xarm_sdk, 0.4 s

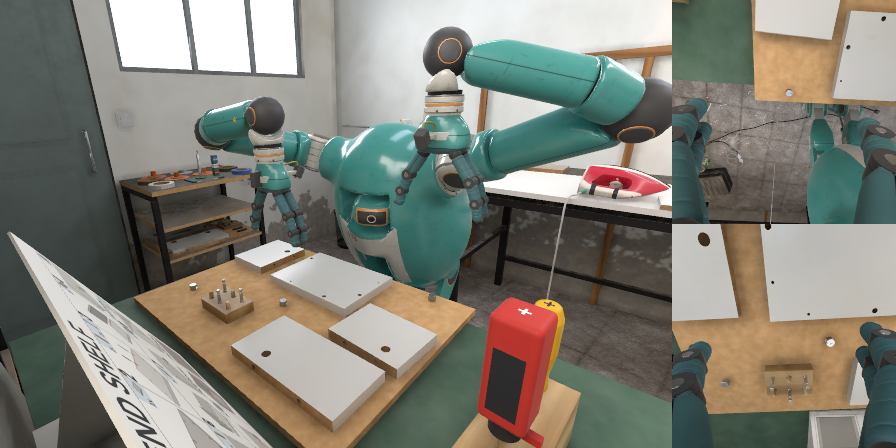R 439 -10 139, 0 0 -100, 0 100 0, 126, tips 0 -75 146, 12 74 147, -12 74 147. L 324 297 223, 0 0 -100, 0 -100 0, 126, tips 0 75 145, 12 -74 147, -12 -74 147. Base. Camera 874 567 391, -69 -64 -32, -67 74 -3
right.set_servo_cartesian([439.4, -10.4, 139.4, 180.0, 0.0, 180.0])
right.set_gripper_position(850)
right.move_thumb(0.0, -74.9, 145.6)
right.move_index(11.5, 73.6, 146.7)
right.move_middle(-11.5, 73.6, 146.7)
left.set_servo_cartesian([324.2, 297.2, 223.4, 179.9, -0.1, 0.1])
left.set_gripper_position(850)
left.move_thumb(0.0, 75.1, 145.4)
left.move_index(11.5, -74.0, 146.6)
left.move_middle(-11.5, -74.0, 146.5)
base.move(0.0, 0.0, 0.0)

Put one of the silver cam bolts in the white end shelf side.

right.set_servo_cartesian([457.2, -6.0, 137.7, 178.1, 1.8, 183.9])
right.set_gripper_position(737)
right.move_thumb(0.0, -62.7, 145.6)
right.move_index(11.5, 61.4, 146.8)
right.move_middle(-11.5, 61.4, 146.8)
left.set_servo_cartesian([339.0, 309.1, 230.3, 179.6, -5.8, -0.4])
left.set_gripper_position(741)
left.move_thumb(0.0, 62.9, 145.5)
left.move_index(11.5, -61.7, 146.6)
left.move_middle(-11.5, -61.7, 146.6)
base.move(0.2, 0.2, 0.0)
